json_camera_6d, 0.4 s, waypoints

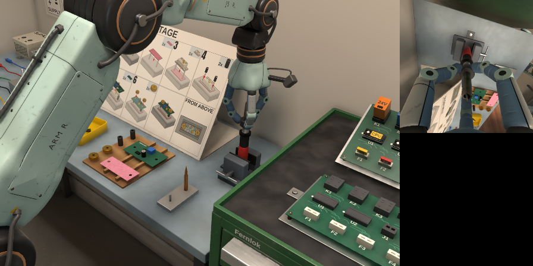R 106 -31 955, 0 85 53, -83 30 -48, 19, tips 0 -16 146, 16 9 146, -15 9 146. Base. Camera 641, 3 -84 -54
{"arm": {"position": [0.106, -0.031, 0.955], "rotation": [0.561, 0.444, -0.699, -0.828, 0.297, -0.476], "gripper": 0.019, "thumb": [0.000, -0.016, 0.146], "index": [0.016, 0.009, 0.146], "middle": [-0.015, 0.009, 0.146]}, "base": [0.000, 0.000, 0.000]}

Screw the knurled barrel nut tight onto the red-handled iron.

{"arm": {"position": [0.105, -0.023, 0.960], "rotation": [0.561, 0.444, -0.699, -0.828, 0.297, -0.476], "gripper": 0.004, "thumb": [0.000, -0.002, 0.139], "index": [-0.003, -0.002, 0.135], "middle": [0.002, 0.000, 0.137]}, "base": [0.000, 0.000, 0.000]}
